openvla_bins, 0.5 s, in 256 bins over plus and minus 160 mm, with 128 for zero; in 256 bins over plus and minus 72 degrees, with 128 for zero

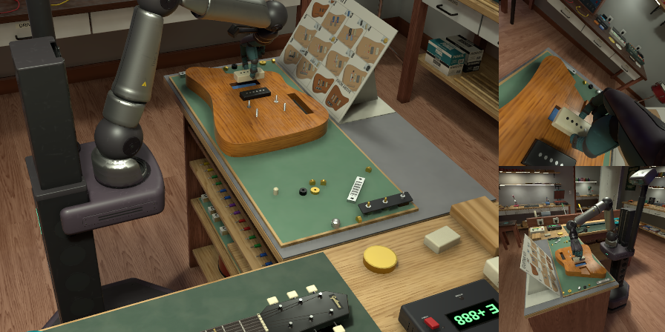R 0 -278 1881, -2 82 57, -39 -53 75, 17, tips 15 25 124, 15 69 125, 6 45 63, -10 42 56, -22 42 51. Base. Camera 1831, 2 -81 -58

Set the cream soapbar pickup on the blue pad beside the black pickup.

123 132 137 128 128 128 4 128 128 128 128 128 128 128 128 128 128 128 128 128 128 128 128 128 128
